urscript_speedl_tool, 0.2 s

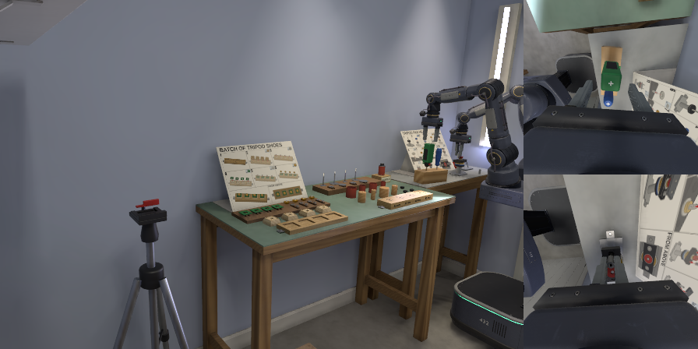R 1236 414 2411, 0 100 0, -56 0 83, 12. L 959 295 2205, 0 100 0, -41 0 91, 67. Base. Camera 548, 0 23 97, 100 -2 0

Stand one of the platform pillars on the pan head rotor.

speedl(in_tool([0.006, 0.004, 0.029, -0.02, -0.44, 0.00]), a=5) # right
rq_move(255) # right
speedl(in_tool([-0.002, 0.000, -0.001, 0.00, 0.00, 0.00]), a=5) # left
rq_move(101) # left
set_base([0.000, 0.000, 0.00])
